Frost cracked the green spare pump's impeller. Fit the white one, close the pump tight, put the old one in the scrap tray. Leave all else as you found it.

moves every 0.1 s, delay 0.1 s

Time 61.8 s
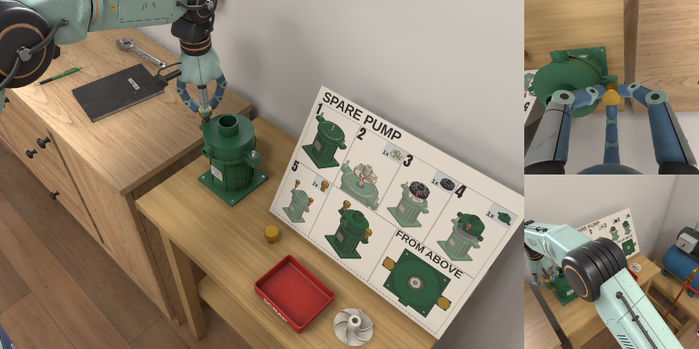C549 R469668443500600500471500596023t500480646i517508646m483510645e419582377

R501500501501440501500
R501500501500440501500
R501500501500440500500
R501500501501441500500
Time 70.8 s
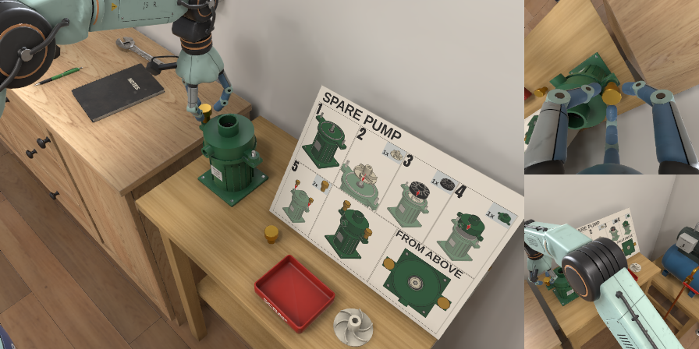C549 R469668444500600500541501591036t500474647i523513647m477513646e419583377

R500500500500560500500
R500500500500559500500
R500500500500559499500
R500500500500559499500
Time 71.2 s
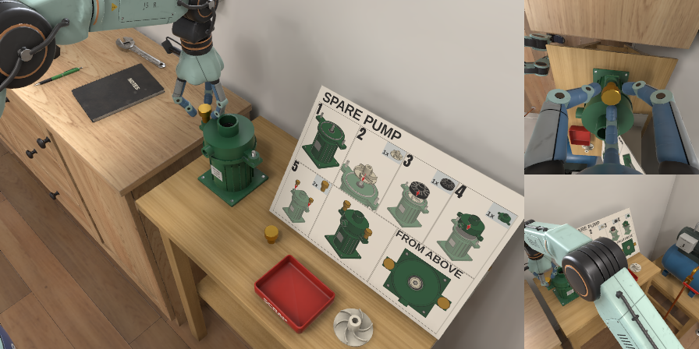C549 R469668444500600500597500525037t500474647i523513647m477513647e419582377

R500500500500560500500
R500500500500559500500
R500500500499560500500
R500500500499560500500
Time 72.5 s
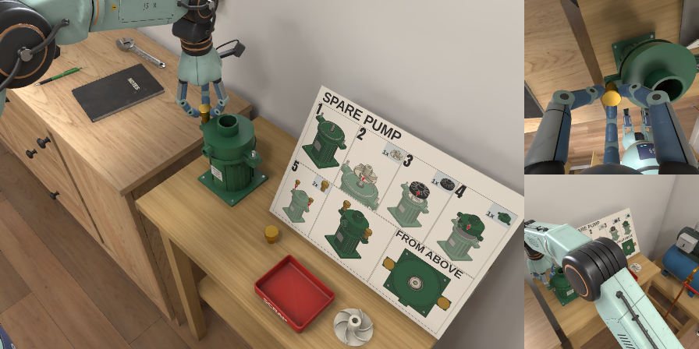C549 R469668444500600500501500400024t500480646i517510646m482510646e419583377

R500499500500458500500t500513494
R500499500500447500500t500514494i482489490m520489489
R500499500500443500500t500516492i480488488m523488487
R500499500501441501500t500518491i478487486m525487485
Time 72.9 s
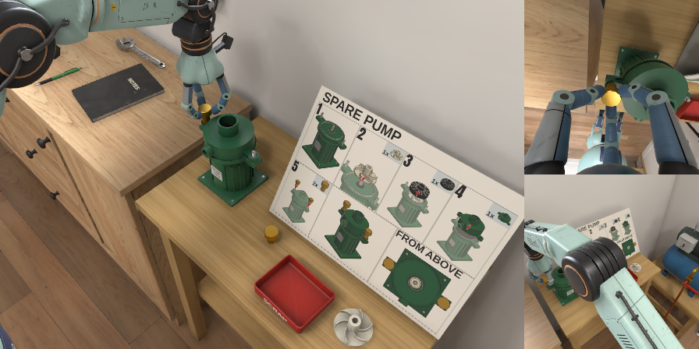C549 R469668444500600500551500414024t500480646i517510646m481510646e419583377

R500499500501441501500t500519490i477486485m526487484
R500499500500440500500
R501499500500440500500
R501499500500439501500
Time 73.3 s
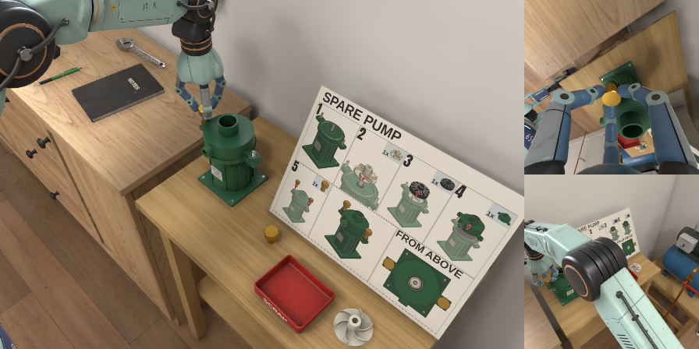C549 R469668444500600500599500485023t500480646i517509645m482509646e419582377

R501499500500440501500
R501500500501440500500
R501500500501441500500
R501499500500441501500
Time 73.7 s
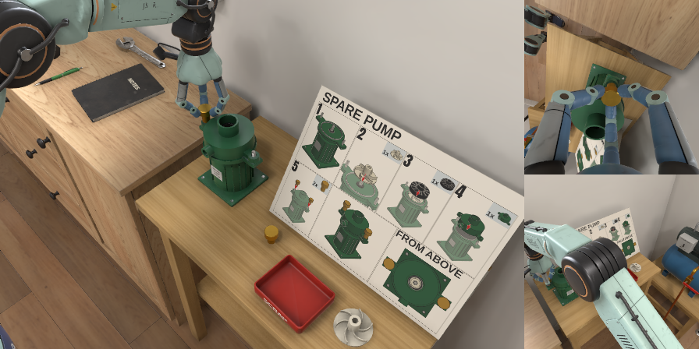C549 R469668444500600500573500568023t500480646i517509645m482509646e419582377

R501500500500440501500
R501500500500440500500
R501499500501440500500
R501500501500441501500
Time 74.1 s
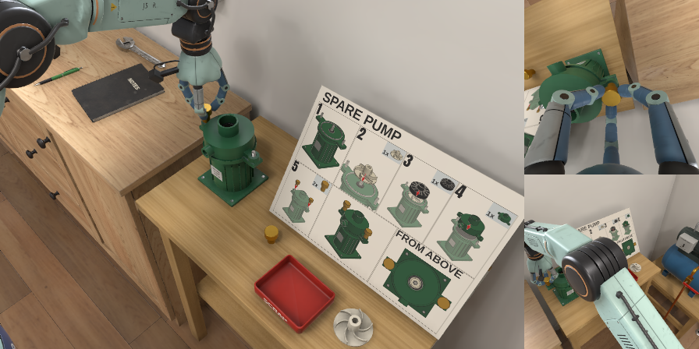C549 R469668444500600500493500600023t500480646i517509646m482509646e419582377

R501500501500441500500
R501500501501440500500
R501500501501440501500
R501500501500441500500
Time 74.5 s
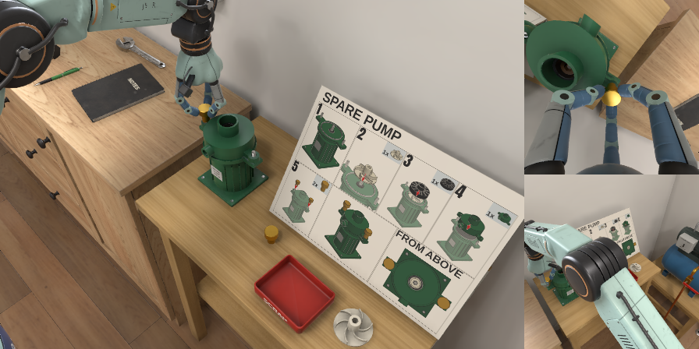C549 R469668443500600500418500557023t500480645i517509646m483510646e419582377

R501500501500440500500
R501500501500444500500
R501500501501450500500t500514493i481490489m519490489
R500499501501469500500t500505498i493496497m507496497
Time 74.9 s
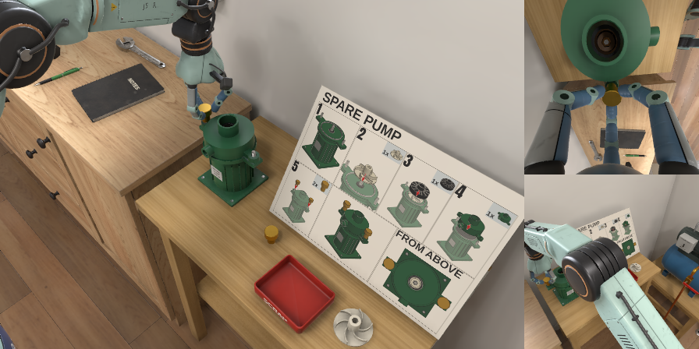C549 R469668443500600500404500474023t500481645i517509646m483510646e419583377

Rt500499500i501500500m499500500
R500499501t500497500i503501500m498501500
Rt500496500i503501500m497501500
hold
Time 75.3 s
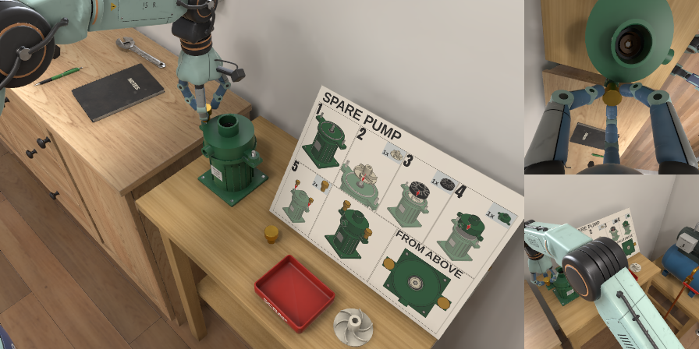C549 R469668444500600500414500448028t500479645i520511646m481511646e419582377

Rt500499500m499501500
R500500500499504500500i501500500m499501500
R500500500499522500500t500499500i501501500m499501500
R500500500500541500500t500498501i502501500
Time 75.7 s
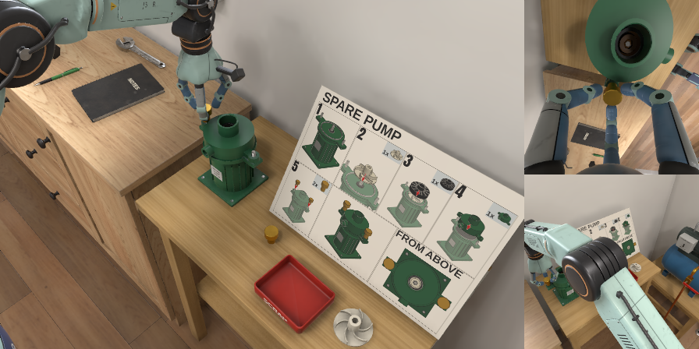C549 R469667444500600500413500451032t500476645i521512646m479512646e419582377

R500500500500553500500i501501500m499501500
R500500500500558500500t500498501
R500500500500559499500
R500500500499559499500m499500500
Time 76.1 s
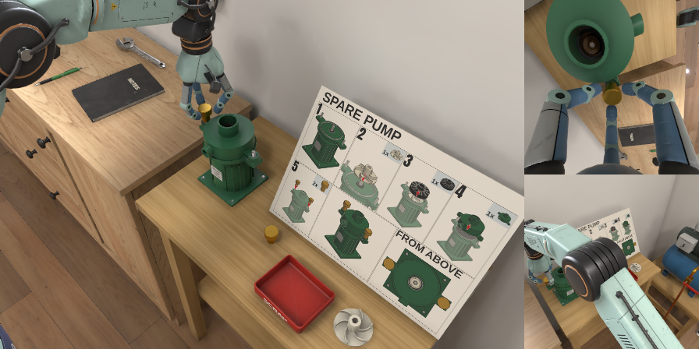C549 R469668444500600500402500521035t500474646i523513646m478513646e419583377

R500500500499559500500i501501500
R500500500500560500500
R500500500500560500500
R500500500500560500500
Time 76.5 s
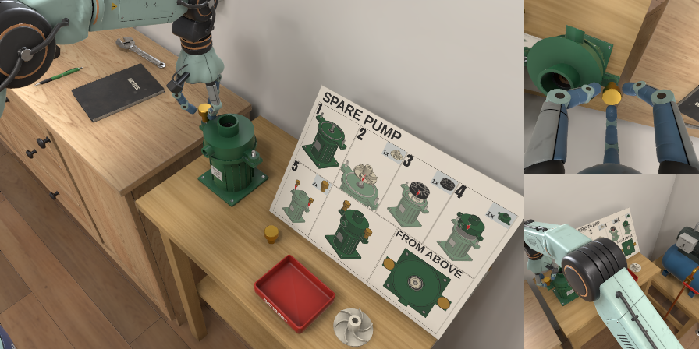C549 R469668444500600500454500589037t500474647i523513646m477513646e419583377

R500500500500560499500
R500500500500560499500
R500500500500559500500
R500500500500559500500
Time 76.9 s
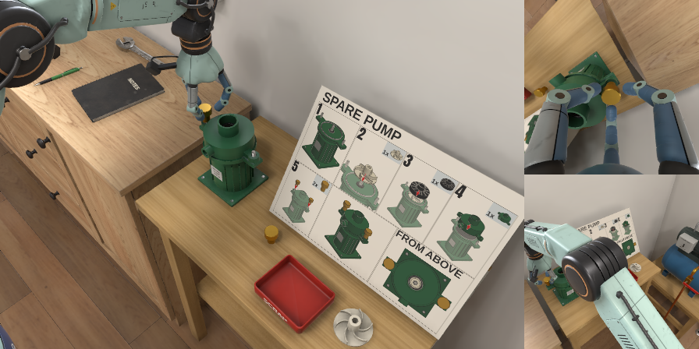C549 R469667444500600500541500591037t500474647i523514646m477513646e418582377

R500500500499559500500
R500499500499560500500
R500500500500560500500
R500500500500560499500
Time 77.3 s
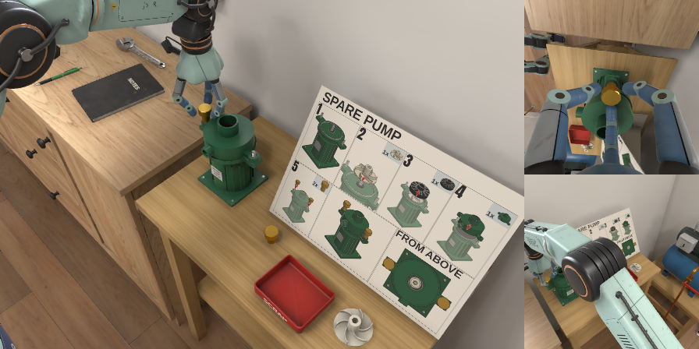C549 R469667444500600499597500526037t500474647i523514646m477513646e419583377

R500500499500560499500
R500500500500559499500
R500500500500559500500
R500500500500558500500
